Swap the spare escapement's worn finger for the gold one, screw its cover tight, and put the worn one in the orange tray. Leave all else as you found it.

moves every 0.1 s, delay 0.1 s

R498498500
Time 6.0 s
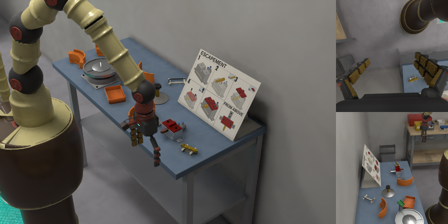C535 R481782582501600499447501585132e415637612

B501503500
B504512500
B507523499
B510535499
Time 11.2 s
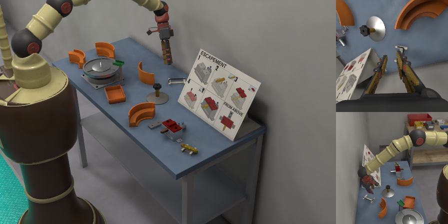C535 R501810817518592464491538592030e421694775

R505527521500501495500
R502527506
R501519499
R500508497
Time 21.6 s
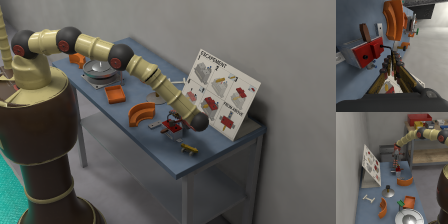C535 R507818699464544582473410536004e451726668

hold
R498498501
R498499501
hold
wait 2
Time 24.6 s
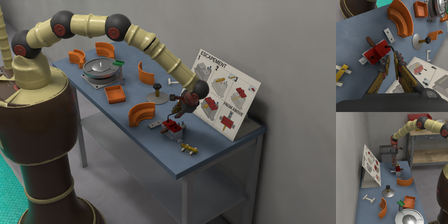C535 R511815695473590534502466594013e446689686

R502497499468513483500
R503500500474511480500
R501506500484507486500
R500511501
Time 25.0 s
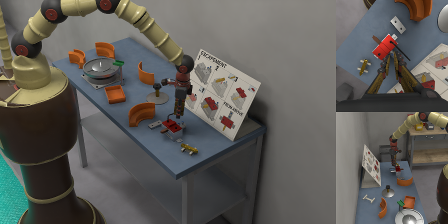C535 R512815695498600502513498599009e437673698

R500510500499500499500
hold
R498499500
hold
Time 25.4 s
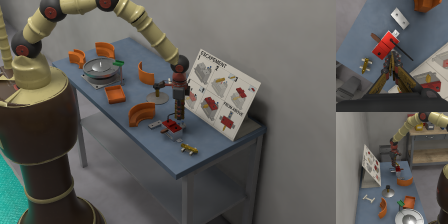C535 R513819694500600500514500599000e438675698

hold
R498498501
R499499503
R499498509
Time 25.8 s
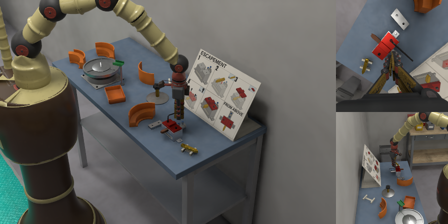C535 R512818695500600500514500599000e438675698

R497498517
R492498524
R484498528
R473497528
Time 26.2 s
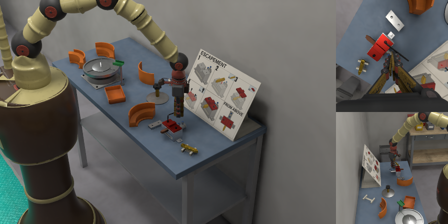C535 R509819704500600500514500599000e436673704

R462497520
R452497505
R452497487
R460498468
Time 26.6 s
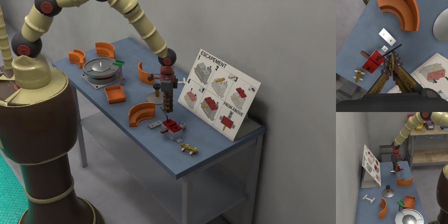C535 R491818707501600500514500599000e428665705

R477499455
R500499450
R522499456
R540499469
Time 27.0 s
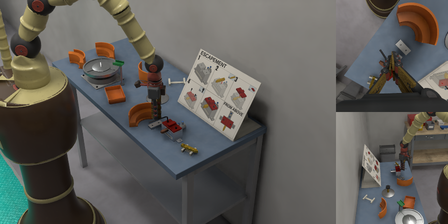C535 R488818689501600500514499599000e428665694

R548498489
R548498512
R538498532
R521497546
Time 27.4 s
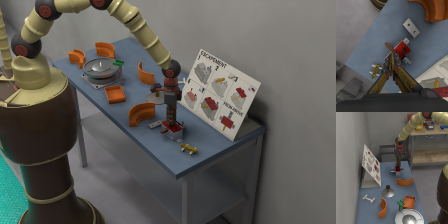C535 R510819690499600500514500599000e437674696

R499497550
R477496545
R460497531
R449497512
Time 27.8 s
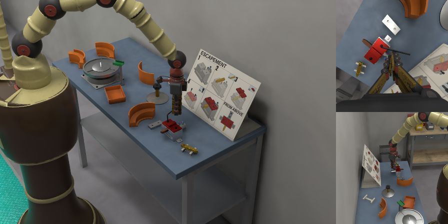C535 R505818708500600499514501599000e433669706

R450498490
R459498469
R476499456
R497499450
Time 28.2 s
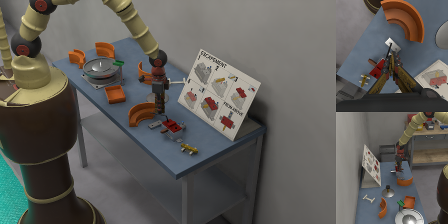C535 R487818701501600500514500599000e426663700

R519499455
R538499468
R547499487
R548498509
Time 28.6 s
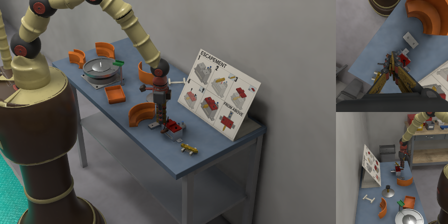C535 R500818684500600501514499599000e432669692

R539497529
R522497545
R501497550
R479497547
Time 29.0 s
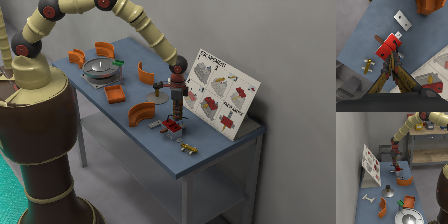C535 R511818698499600500514501599000e437674702

R462497533
R450497514
R450498492
R457498471
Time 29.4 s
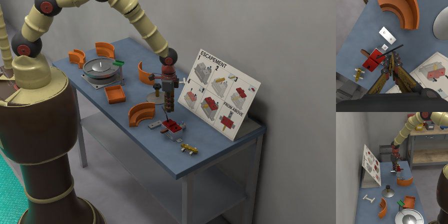C535 R495818709501600499514501599000e428665705

R474499457
R495499451
R517499454
R536498466
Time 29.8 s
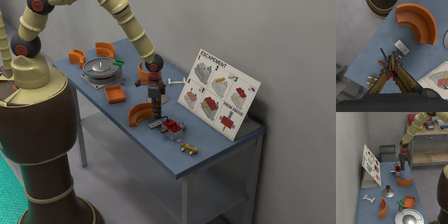C535 R489818688501600501514499599000e427664694

R546499485
R549498507
R540498528
R524497544
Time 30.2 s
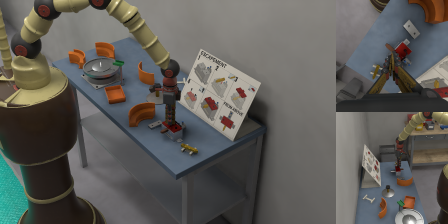C535 R509818689499600500514500599000e436673695

R503497550
R481497547
R463497534
R451497516
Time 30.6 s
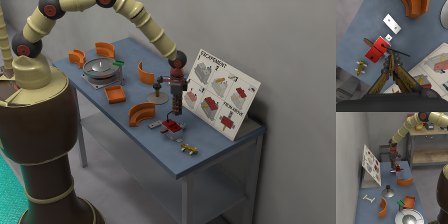C535 R504818708500600499514501599000e433670706

R449498494
R456498473
R472498459
R493499451
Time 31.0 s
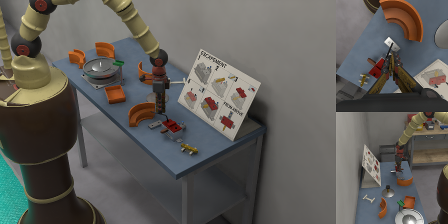C535 R486817699501600500514500599000e425662700

R515499453
R534499464
R546499483
R549499505
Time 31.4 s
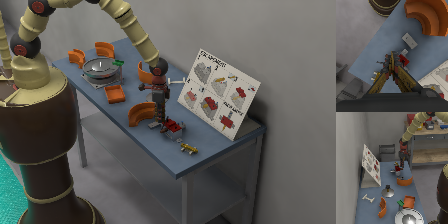C535 R496818684500600501514499599000e431669692

R541497526
R526497542
R506497549
R483497548
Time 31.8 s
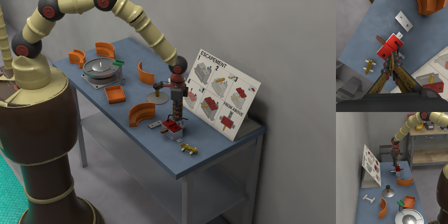C535 R511818699499600499514501599000e437674701

R464497537
R451497518
R449498496
R455498475
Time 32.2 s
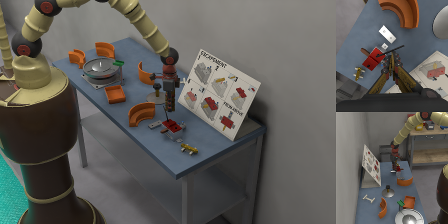C535 R496817709501600499514501599000e428665706

R470499460
R491499451
R512499453
R532499463
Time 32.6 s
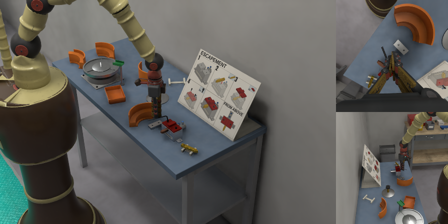C535 R487817691501600500514500599000e426664695

R543498478
R542498496
R534498509
R524497516
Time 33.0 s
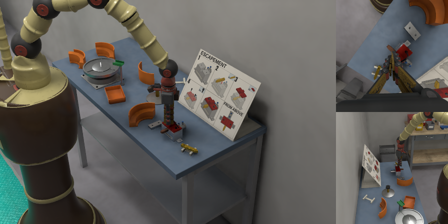C535 R506818685499600500514500599000e434672693

R515497516
R509497512
R504498508
hold
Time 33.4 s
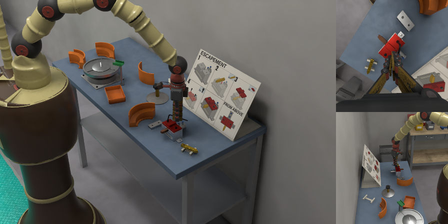C535 R511817690500600500514501599000e436674696

hold
hold
hold
hold
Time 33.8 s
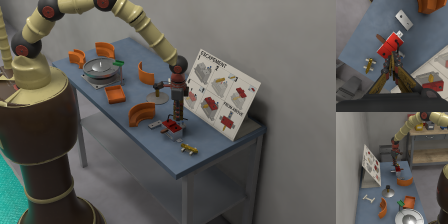C535 R511817691500600500514500599000e436674696

hold
R498489502500500500518
R497481504500499502500
R493486511501496508500
R490499516502493514500
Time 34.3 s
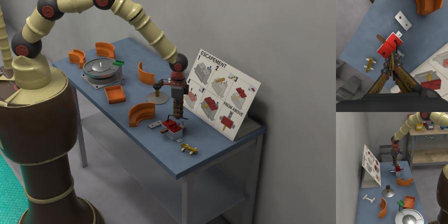C535 R510813692498600500513500599000e436672697

R493509512502495511500
R497512505501498504495
R497508500
R497501500500500500500
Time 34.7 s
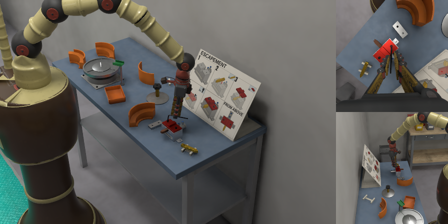C535 R509817696485599501507500600018e440678698

hold
Re506501501
hold
R499499500
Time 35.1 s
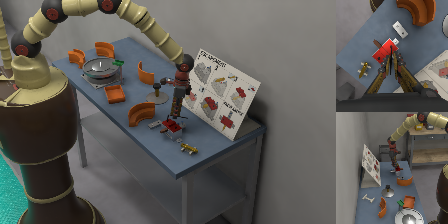C535 R508817696485599501507500600004e441678698

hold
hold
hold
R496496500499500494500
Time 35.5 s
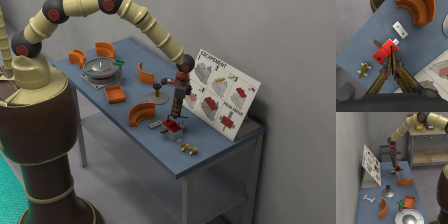C535 R508817696485599501507500600004e441678698

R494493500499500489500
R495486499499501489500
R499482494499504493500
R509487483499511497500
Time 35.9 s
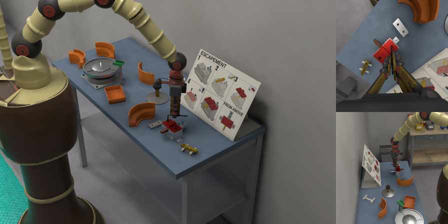C535 R507814695499600500509500600004e434669698

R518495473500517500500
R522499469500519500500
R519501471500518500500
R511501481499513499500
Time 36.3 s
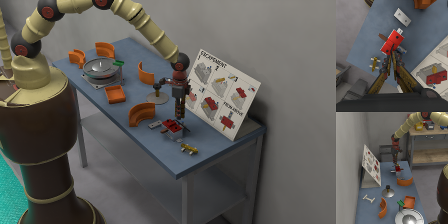C535 R515812684500600500532500595003e437674692

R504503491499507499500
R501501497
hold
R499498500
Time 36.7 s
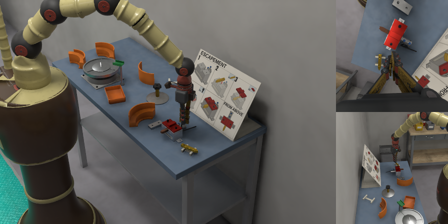C535 R518814680500600500541500591000e439676690

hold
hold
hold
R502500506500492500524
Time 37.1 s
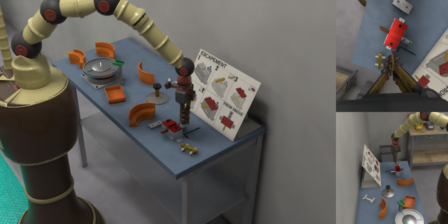C535 R518814680500600500541500591000e438676690

R505503512500482500500
R508507519500472500500
R511509524500465500500
R512510526501462500500
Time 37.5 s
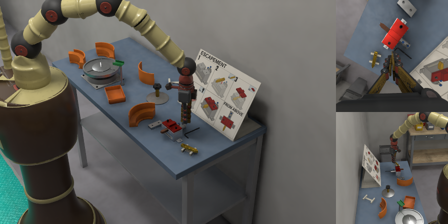C535 R522817687499600499504501600009e442680694

R512510526501461499500
R510509524501463499500
R509508522500467499500
R507505517500475499500
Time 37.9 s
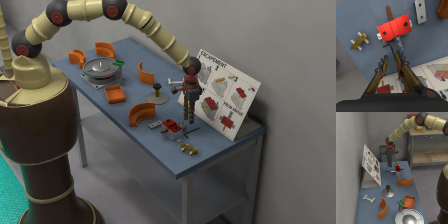C535 R526822696499600500457500590024e445686700

R504503511501483500500
R502500506501491499500
hold
hold
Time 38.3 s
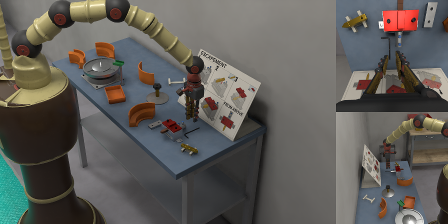C535 R529823701500600500438500578024e446688701

R498497500500500500500
R498498500
hold
hold
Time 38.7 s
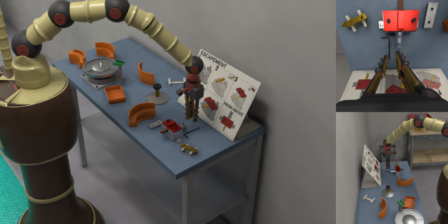C535 R528823700500600500438500578024e446688701

hold
hold
R500507498500502500489
R502516496500503500500
R502520495499503500500
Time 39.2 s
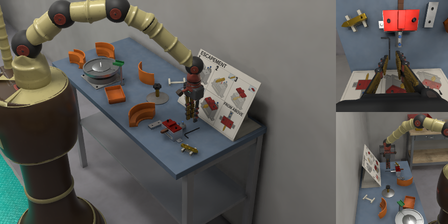C535 R529827700499600500440499580024e448692701

R503517496499503499500
R500513498500502499500
R498510499
R498508500
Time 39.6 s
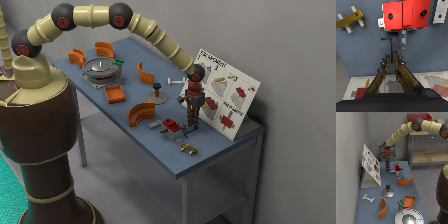C535 R530834698500600500442500581013e449697700

R498508500
R499509501
R499508501
hold
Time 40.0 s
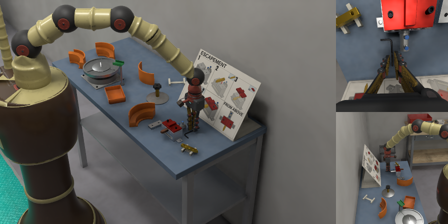C535 R530838698500600500442500581013e450700700

R498501500500500500494
R498501500500500500494
R498501500500500500494
hold
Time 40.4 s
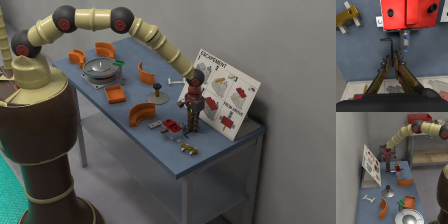C535 R530838698500600500442500581013e450700700

hold
R498501500500500500494
R497500501500500500494
hold
hold
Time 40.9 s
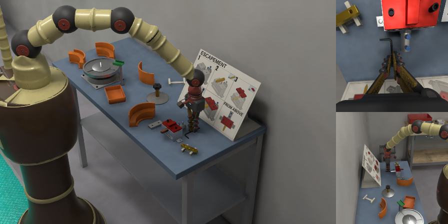C535 R530838698501600500442501581006e450700700

hold
hold
hold
hold
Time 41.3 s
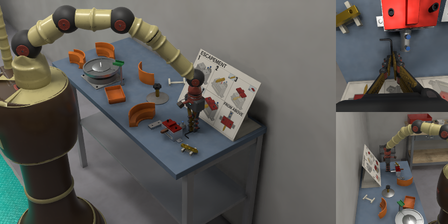C535 R530838698501600500442501581005e450700700

R497500501
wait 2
R497490501
R497479501
R499469500
R498468500
